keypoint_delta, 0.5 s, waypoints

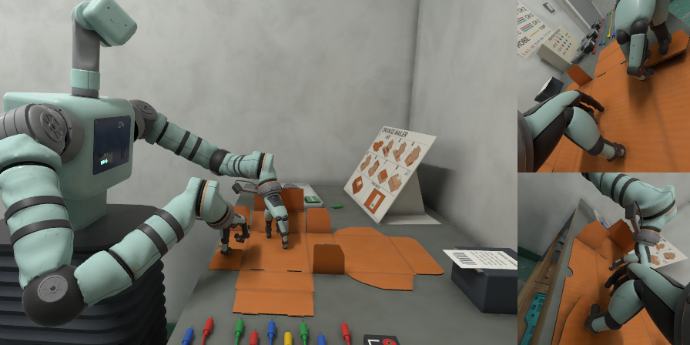R -53 349 780, 10 98 14, 56 -17 81, 22, tips 16 15 91, 14 63 91, 5 37 63. L 45 354 845, 0 100 1, -50 -1 86, 43, tips 11 -2 104, 13 -80 104, 5 -36 62. Base. Camera 368, 0 20 98, 100 0 0

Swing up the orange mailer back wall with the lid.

R497459452498500496503498504t497500499i500500500m500500500 L500511502503501494498500502t501496500i500498500m500499500 B500500500
